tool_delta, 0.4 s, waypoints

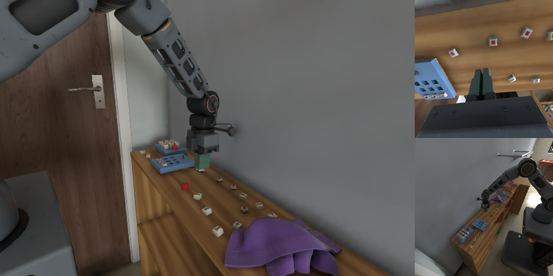R -10 256 595, 1 100 0, 59 0 -81, 3. Base. Camera 318, 1 28 96, 100 -2 0

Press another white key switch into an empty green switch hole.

R479372490500499504498
